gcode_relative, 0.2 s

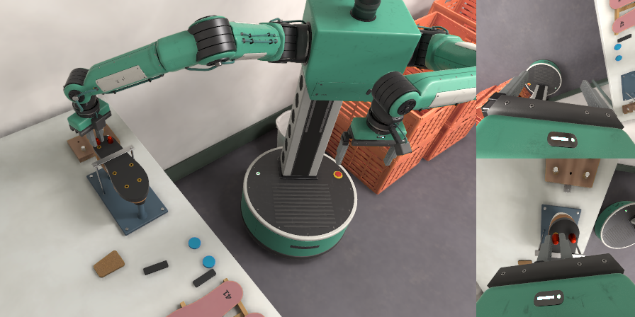R 351 -802 190, 0 1 -100, -80 60 0, 16. L 570 -97 386, 0 0 -100, 0 -100 0, 110. Base. Camera 1189 -475 1125, -64 8 -77, 3 100 7

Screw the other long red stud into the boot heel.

T1 G91 G1 X0.3 Y0.8 Z-7.3 A0.0 B0.0 C0.0 S9.3
